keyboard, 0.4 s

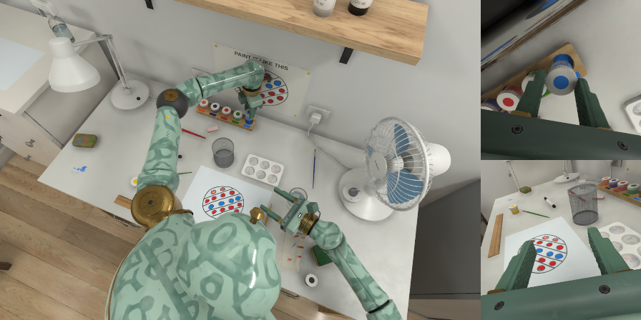R 106 823 281, -77 17 62, 62 0 78, 64. L 46 867 666, -1 100 0, 39 0 -92, 37. Base. Camera 1700, 1 89 46, 100 -1 0

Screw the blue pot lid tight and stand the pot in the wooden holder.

L> r1 s1 x10
